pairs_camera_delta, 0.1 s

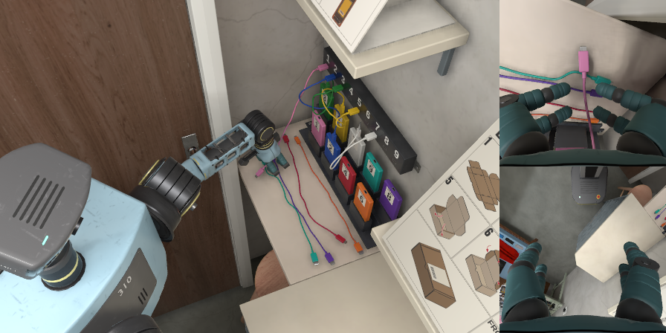R -86 311 619, 6 60 80, 49 -72 50, 112, tips 19 -66 131, 19 66 131, -19 66 131, -19 -66 131. L 64 -13 1516, 18 43 88, -59 -67 45, 29, tips 19 23 110, 19 -22 109, -19 -22 109, -19 22 109. Base. Camera 1240, -6 -60 -80

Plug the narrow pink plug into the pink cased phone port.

R: position x=+0 y=+0 z=+0 | L: position x=-3 y=+1 z=+0 rotation rx=-0.9 ry=-1.3 rz=-1.5 grip=-2 thumb thumb_x=+0 thumb_y=-2 thumb_z=+0 index index_x=+0 index_y=+0 index_z=+0 middle middle_x=+0 middle_y=+1 middle_z=+0 ring ring_x=+0 ring_y=-1 ring_z=+0
